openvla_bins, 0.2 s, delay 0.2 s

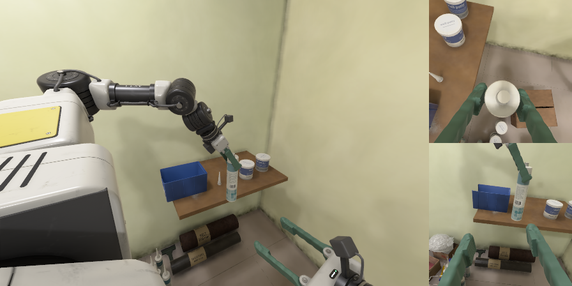R 148 232 418, -46 -10 88, 82 -44 38, 79. L 73 79 670, 50 65 57, 47 35 -81, 43. Camera 604, 0 -92 -39

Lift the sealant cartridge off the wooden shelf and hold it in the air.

124 131 145 137 137 156 163 137 156 103 128 143 134 70
